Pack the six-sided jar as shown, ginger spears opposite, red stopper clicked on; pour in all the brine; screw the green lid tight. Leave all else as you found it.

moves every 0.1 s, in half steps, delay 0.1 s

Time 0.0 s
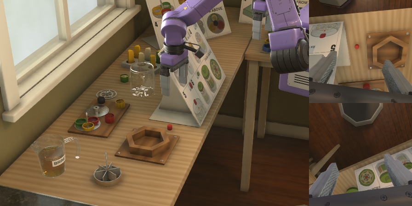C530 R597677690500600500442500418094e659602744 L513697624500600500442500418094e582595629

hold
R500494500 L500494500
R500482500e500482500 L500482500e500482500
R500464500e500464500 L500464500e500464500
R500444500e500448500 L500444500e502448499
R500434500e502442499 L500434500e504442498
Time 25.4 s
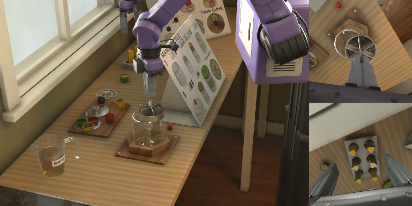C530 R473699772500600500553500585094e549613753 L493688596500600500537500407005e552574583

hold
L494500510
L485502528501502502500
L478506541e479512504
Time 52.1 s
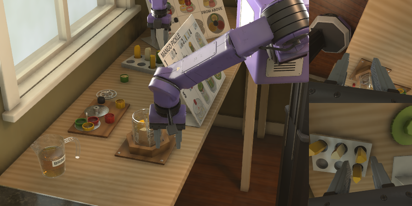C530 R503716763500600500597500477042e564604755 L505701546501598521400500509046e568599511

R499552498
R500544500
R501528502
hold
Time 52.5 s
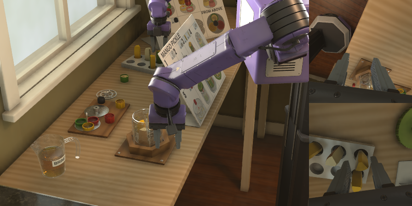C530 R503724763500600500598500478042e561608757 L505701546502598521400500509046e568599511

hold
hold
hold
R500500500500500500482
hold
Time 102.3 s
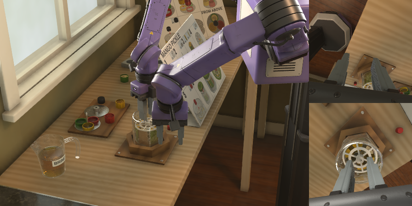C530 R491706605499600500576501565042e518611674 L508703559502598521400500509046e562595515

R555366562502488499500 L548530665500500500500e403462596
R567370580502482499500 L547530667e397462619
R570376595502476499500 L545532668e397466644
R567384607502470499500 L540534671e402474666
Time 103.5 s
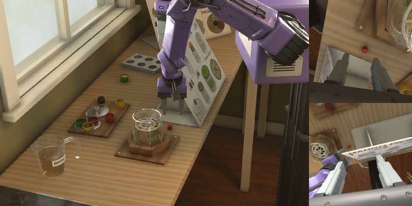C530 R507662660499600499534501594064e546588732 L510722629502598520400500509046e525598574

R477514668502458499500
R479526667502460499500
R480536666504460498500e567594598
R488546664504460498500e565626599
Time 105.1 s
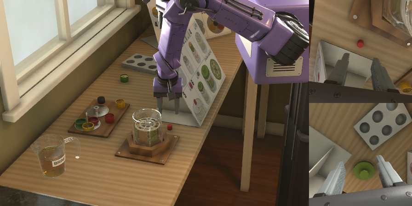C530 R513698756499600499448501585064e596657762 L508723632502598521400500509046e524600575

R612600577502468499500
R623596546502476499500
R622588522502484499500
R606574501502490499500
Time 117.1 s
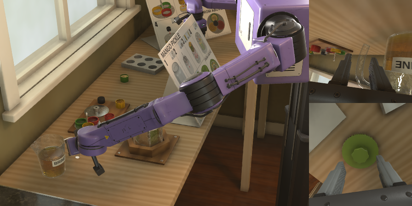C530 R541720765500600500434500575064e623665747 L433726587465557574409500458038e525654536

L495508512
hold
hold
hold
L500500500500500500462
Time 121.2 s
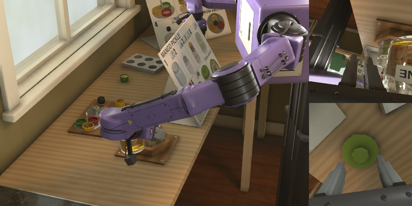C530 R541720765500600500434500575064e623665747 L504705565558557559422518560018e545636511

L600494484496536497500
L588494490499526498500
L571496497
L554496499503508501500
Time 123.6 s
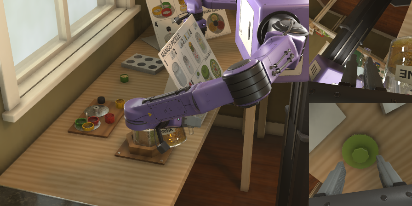C530 R541720765500600500434500575064e623665747 L527698575575543550434547559018e548633509

L500468543483478475500
L500472534484480479500
L500474530489484483500
L500476525492486484500
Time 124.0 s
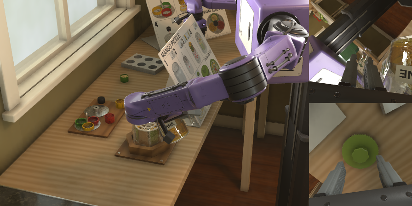C530 R541720765500600500434500575064e623665747 L527694581574538555435561545018e546631510

L499478523492488484500
L498478522492488484500
L498478522492488484500
L498478522492486484500
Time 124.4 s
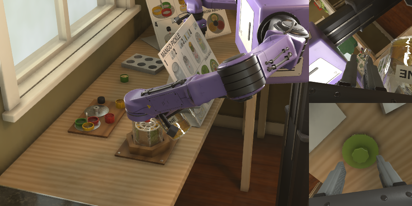C530 R541720765500600500434500575064e623665747 L527690585574534558439570537018e545630510

L496478522492486484500
L496478522492486484500
L495478521492488484500
L493478522494488485500
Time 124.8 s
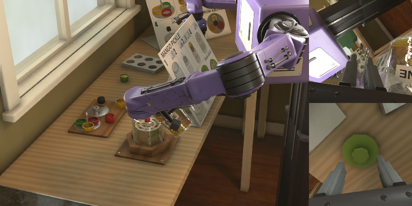C530 R541720765500600500434500575064e623665747 L526687588573530562443577529018e545629511

L493478522494488485500
L493480522493488483500
L492480520493488483500
L491480521493486483500
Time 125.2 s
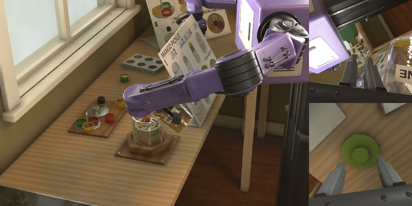C530 R541720765500600500434500575064e623665747 L525684592571526565449583523018e544628512

L488480520493486483500
L488480520495486482500
L488480520495488482500
L488480520495488482500
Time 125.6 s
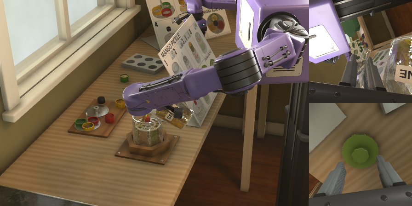C530 R541720765500600500434500575064e623665747 L523681595569521569456588516018e543628512

L488482520495488482500
L487482518495488482500
L484482517495488482500
L484482517495486482500
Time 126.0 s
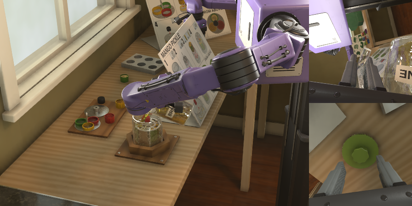C530 R541720765500600500434500575064e623665747 L521678598566517573464593512018e542627513

L481482516497486481500
L481484516497486481500
L481484516497488481500
L481486515497488481500
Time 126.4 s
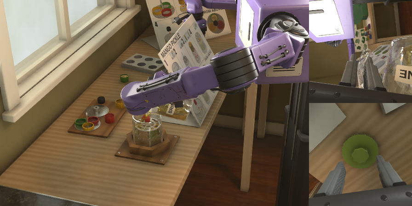C530 R541720765500600500434500575064e623665747 L518676601562511578473596507018e542627514

L481486515498488483500
L480486513500486482500
L480486513500486482500
L477486512499486480500
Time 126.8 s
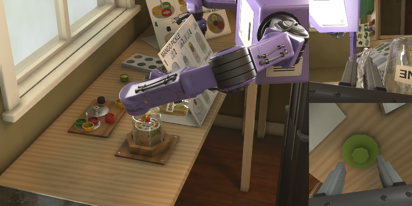C530 R541720765500600500434500575064e623665747 L515673603558506581482598505018e541628514

L475486513498486479500
L471486513499486476500
L466484513500484473500
L462484513500480470500
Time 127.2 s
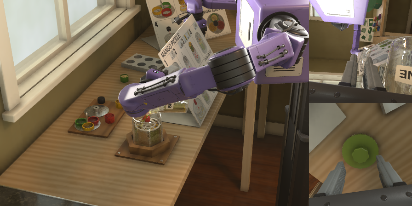C530 R541720765500600500434500575064e623665747 L511671605552500586494600503018e540628515

L459484512502480470500
L458486511502478470500
L460490505502480470500
L463492503503482471500
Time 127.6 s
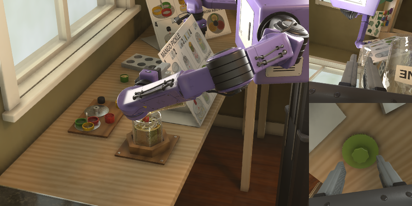C530 R541720765500600500434500575064e623665747 L505669607542492591510599504018e540630515

L471494501502486478500
L480496501502490486500
hold
L496498500
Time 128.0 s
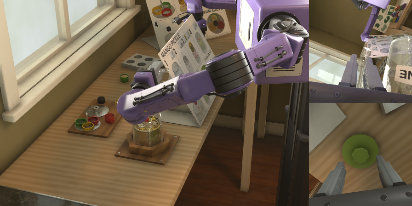C530 R541720765500600500434500575064e623665747 L500668607533487593521598507017e540631515

hold
hold
hold
hold
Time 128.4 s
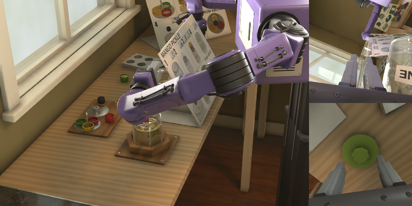C530 R541720765500600500434500575064e623665747 L500668607533486594522597507017e540631515

hold
hold
hold
L520502499497512511500
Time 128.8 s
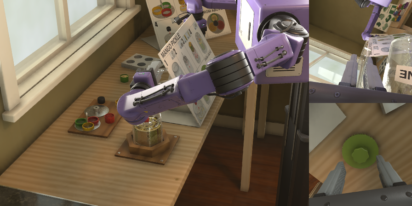C530 R541720765500600500434500575064e623665747 L500668607533486594521597507017e540631515

L539506498494526523500
L563514492493536542500
L575524484494542553500
L579530475497542560500
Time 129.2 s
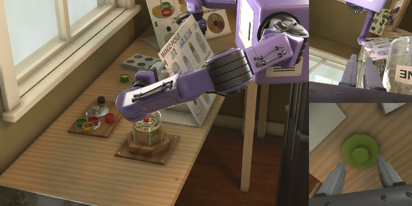C530 R541720765500600500434500575064e623665747 L506669606545494589509600502017e539628516

L576536465503542562500
L570542457506542563500
L562548450509542561500
L553552445511540560500
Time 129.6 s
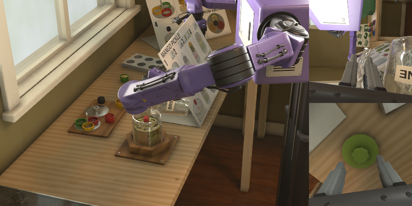C530 R541720765500600500434500575064e623665747 L518675601563512577476597504017e541626514

L546556440515540560500e519510484
L537560433520542560500e523518479
L530566428523544562500e520518483
L521568424528544562500e522520482
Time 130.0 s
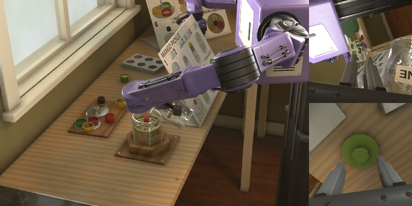C530 R541720765500600500434500575064e623665747 L525684592572528564449583521017e544628511

L514570423531544559500
L507566422533544555500
L503560419534542552500
L499554415537540549500
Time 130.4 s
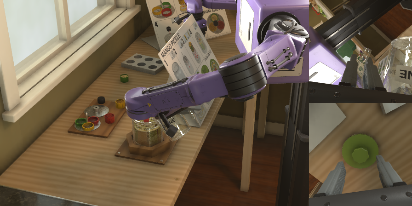C530 R541720765500600500434500575064e623665747 L527695580574542552434559547017e548632509

L493548413537538546500
L484542413536534540500
L474538419530526532500
L450530443520510521500
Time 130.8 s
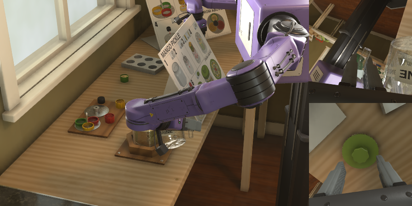C530 R541720765500600500434500575064e623665747 L526702566573550547435530569017e551635506

L425522474514490513500
L393514511509466509500
Re502500499 L366508536507444510500e465518523
L347506553506430511500e465524523
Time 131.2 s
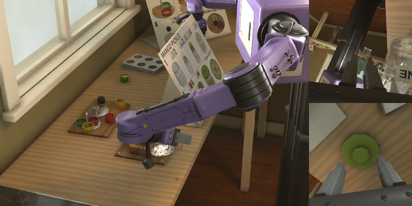C530 R541720765500600500434500575064e623665747 L514706562566551555429520567017e546636509

L337504560506422511500
L334504562506420511500
L332502563506420511500
L329502562505422513500
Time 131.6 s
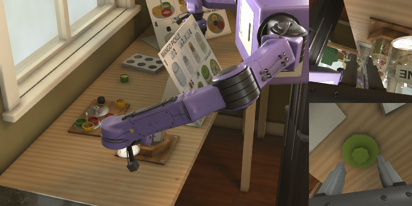C530 R541720765500600500434500575064e623666747 L489707571537552577407514535017e541640513

L328504560502422512500
L327506558500420513500
L330510555498420514500
L333520551498424513500
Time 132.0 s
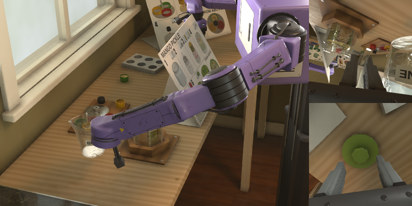C530 R541720765500600500434500575064e623666747 L463708580500553585400508495017e536642518

L342534548497432511500
L366554541497450508500
L393568533498466505500
L432572522
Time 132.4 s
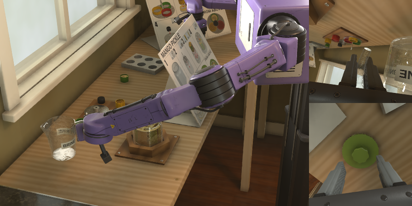C530 R541720765500600500434500575064e623666747 L439714587470553579407502463017e528647529

L464566512
L485554506
L496544505
L499530503
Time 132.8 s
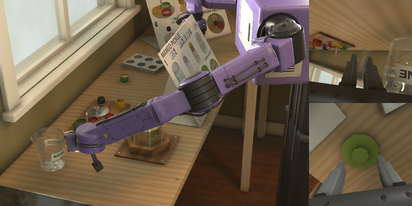C530 R541720765500600500434500575064e623666747 L433724589465553577409501458017e525655536

hold
hold
hold
hold
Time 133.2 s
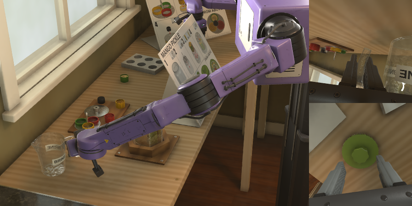C530 R541720765500600500434500575064e623666747 L433727589465553577409501458017e525657537

hold
hold
hold
hold
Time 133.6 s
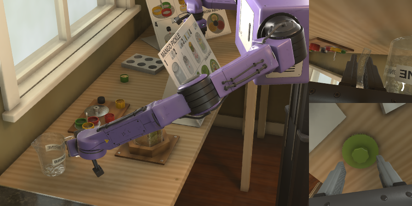C530 R541720765500600500434500575064e623666747 L433727589465553577409501458017e525657537

hold
hold
hold
hold
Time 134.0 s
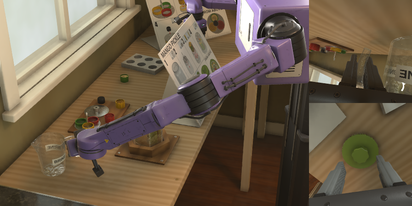C530 R541720765500600500434500575064e623666747 L433727589465553577409501458017e525657537

hold
hold
hold
hold
